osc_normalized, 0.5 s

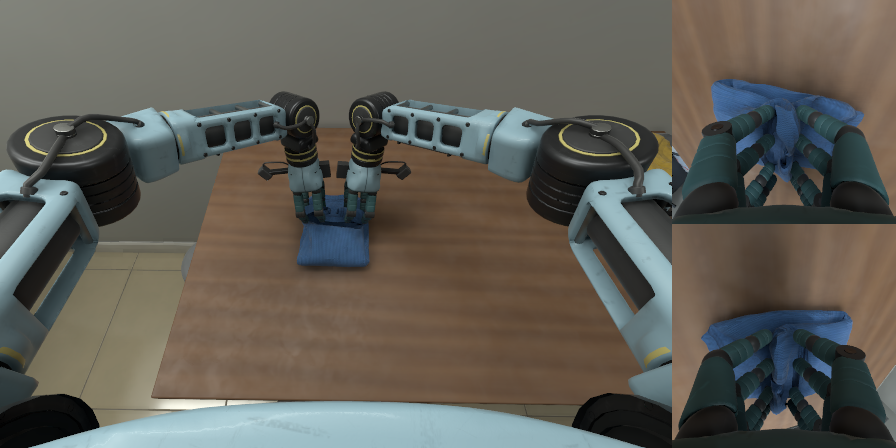R 502 -44 55, -25 10 -96, -97 -3 25, 21, tips 19 -20 130, 19 17 130, -19 18 131, -19 -18 130. L 503 48 55, -24 -11 -96, 97 0 -25, 21, tips 18 20 131, 19 -18 130, -19 -18 130, -19 18 131. Base. Head 0 57. Camera 125 0 603, 54 0 -84, 0 -100 0

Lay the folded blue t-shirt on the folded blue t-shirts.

[-0.008, 0.003, -0.001, 0.001, -0.270, -0.014, 0.13, 0.000, -0.052, 0.001, 0.000, 0.052, 0.001, 0.000, 0.048, 0.001, 0.000, -0.047, 0.000, -0.011, 0.000, -0.002, 0.004, -0.269, 0.008, 0.13, 0.000, 0.046, -0.002, 0.000, -0.044, 0.002, 0.000, -0.046, 0.002, 0.000, 0.043, 0.001, 0.000, 0.000, 0.000, 0.000, 0.000]
